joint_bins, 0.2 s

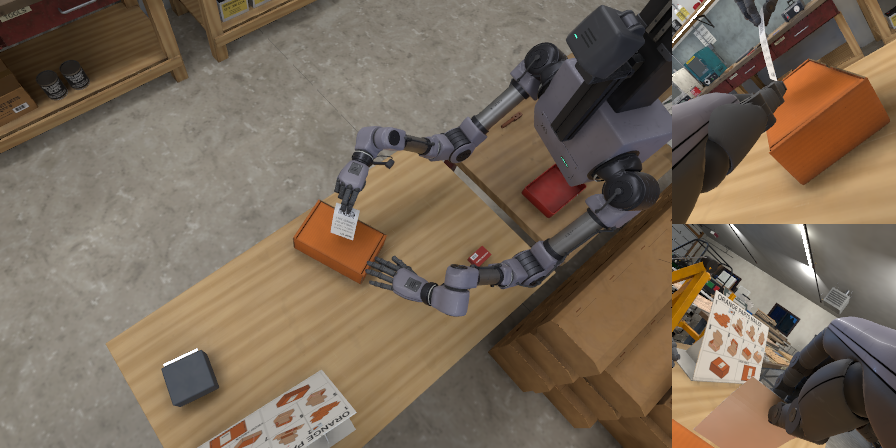R joints 38 -9 86 45 -66 -44, 695 -31 1027, 42 49 -76, 49 58 64, 0, tips 15 43 124, 21 54 124, 5 54 125, -12 43 56, -28 40 51. L joints 26 9 95 48 -82 -41, 603 197 908, 18 -23 -96, -61 74 -29, 29, tips 55 -104 74, 30 -141 100, 5 -153 102, -20 -144 97, -44 -119 89. Torso joints 433. Base. Camera 959 526 2190, -17 -40 -90, -96 29 5

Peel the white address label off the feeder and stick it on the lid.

127 128 129 128 128 128 1 128 128 128 128 128 128 128 128 128 128 128 128 128 128 128 127 128 129 128 128 128 76 128 128 128 128 128 128 128 128 128 128 128 128 128 127 127 128 115 146 118
